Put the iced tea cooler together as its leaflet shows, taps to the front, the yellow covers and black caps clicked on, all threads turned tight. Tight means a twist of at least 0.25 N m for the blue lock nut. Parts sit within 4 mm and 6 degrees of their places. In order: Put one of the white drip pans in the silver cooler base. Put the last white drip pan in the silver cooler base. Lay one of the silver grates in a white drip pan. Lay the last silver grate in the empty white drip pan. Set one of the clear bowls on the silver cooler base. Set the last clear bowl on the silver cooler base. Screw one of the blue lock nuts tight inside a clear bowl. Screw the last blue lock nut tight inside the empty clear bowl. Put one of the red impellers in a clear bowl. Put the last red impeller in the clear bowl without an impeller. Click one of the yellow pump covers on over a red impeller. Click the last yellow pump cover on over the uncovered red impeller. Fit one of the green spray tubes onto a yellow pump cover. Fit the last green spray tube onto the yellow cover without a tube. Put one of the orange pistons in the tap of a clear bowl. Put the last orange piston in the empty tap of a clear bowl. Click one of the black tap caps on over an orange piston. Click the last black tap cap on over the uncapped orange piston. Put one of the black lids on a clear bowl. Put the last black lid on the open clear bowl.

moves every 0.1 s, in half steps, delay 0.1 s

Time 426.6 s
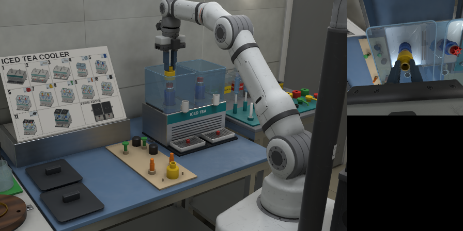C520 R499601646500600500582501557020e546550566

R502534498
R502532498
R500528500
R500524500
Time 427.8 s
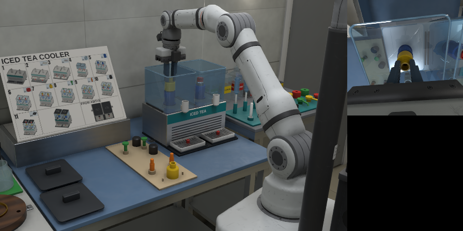C520 R499612646498600501582501557020e547548565

R500514502
R500504502
R500498502
R500494500
hold
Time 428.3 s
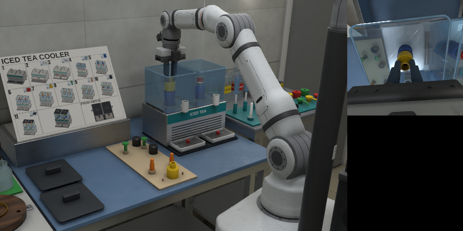C520 R499612646499600500582501557020e547548565

hold
R500498500
hold
hold
hold
R500500500
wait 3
R500500500500500500510
hold
hold
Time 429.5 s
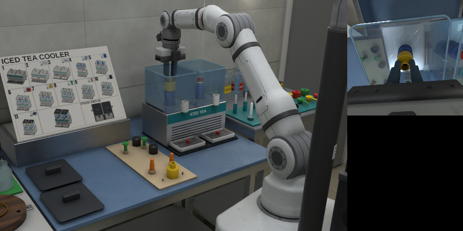C520 R499612646499600501582501557022e547548565

hold
hold
R500480500
R500448500
R501418496
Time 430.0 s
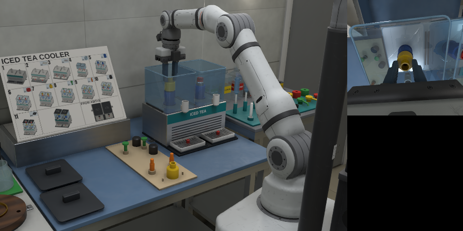C520 R499611646499600500582501557030e547548565

R502404490500500500504
R502414471
R502438449
R504470417
